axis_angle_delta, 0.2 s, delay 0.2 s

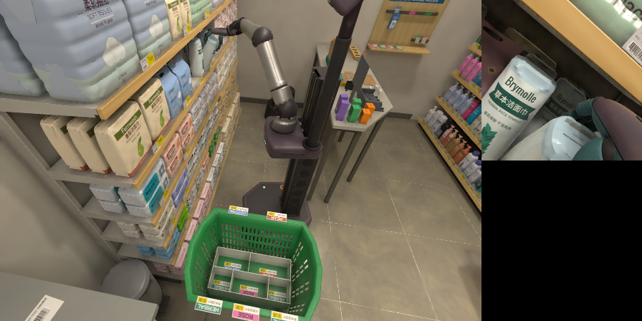R 473 -542 1224, 49 -9 -87, 85 -15 50, 67, tips 15 5 124, 21 86 125, 4 87 125, -12 85 121, -28 105 102. Base. Camera 303 1001 1702, -2 -72 -69, -100 0 2

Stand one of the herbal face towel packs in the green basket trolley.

position: -0.5 0.1 0.1; rotation: 0.22 0.98 0.03 2.0; gripper: 3.0; thumb: 0.1 2.8 -0.3; index: 0.0 -1.4 -0.1; middle: 0.0 -0.8 -0.1; ring: 0.0 -0.6 0.0; little: 0.0 0.1 0.0
base: 0.0 0.0 0.0
